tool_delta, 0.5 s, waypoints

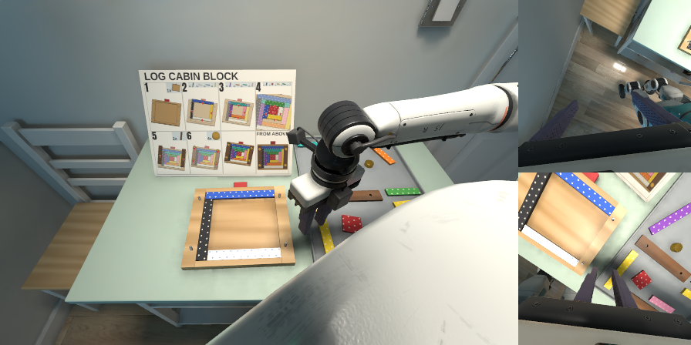R 118 448 251, 0 100 0, 87 0 50, 34. L -439 219 -149, 0 100 0, 82 0 57, 128. Base. Head -34 48. Camera 526, 0 74 67, 100 0 0

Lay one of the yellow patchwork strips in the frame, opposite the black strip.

R495539511500500541500 L500500500 E500500
